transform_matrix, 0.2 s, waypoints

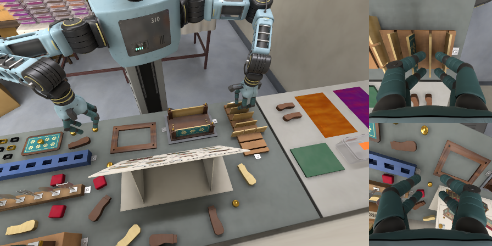R 313 -339 181, 0 0 -100, 0 100 0, 33, tips 19 -25 131, 19 25 131, -19 25 131, -19 -25 131. L 445 289 78, 0 0 -100, -95 30 0, 16, tips 18 16 131, 19 -16 131, -19 -16 131, -19 16 131. Base. Camera 786 -194 691, -50 27 -82, 47 88 -1
right matrix: -1.000 -0.004 0.002 0.313 -0.004 1.000 0.001 -0.339 -0.002 0.001 -1.000 0.181; gripper: 0.033; thumb: 0.019 -0.025 0.131; index: 0.019 0.025 0.131; middle: -0.019 0.025 0.131; ring: -0.019 -0.025 0.131
left matrix: -0.300 -0.954 -0.003 0.445 -0.954 0.300 -0.003 0.289 0.004 0.002 -1.000 0.078; gripper: 0.016; thumb: 0.018 0.016 0.131; index: 0.019 -0.016 0.131; middle: -0.019 -0.016 0.131; ring: -0.019 0.016 0.131
base: 0.000 0.000 0.000

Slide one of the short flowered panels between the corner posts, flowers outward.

right matrix: -1.000 -0.003 0.011 0.314 -0.003 1.000 0.000 -0.340 -0.011 0.000 -1.000 0.181; gripper: 0.034; middle: -0.019 0.024 0.131; ring: -0.019 -0.023 0.131
left matrix: -0.303 -0.953 0.006 0.445 -0.953 0.303 -0.003 0.289 0.001 -0.007 -1.000 0.060; gripper: 0.014; thumb: 0.018 0.014 0.131; index: 0.019 -0.013 0.131; middle: -0.019 -0.013 0.131; ring: -0.019 0.013 0.131
base: 0.000 0.000 0.001
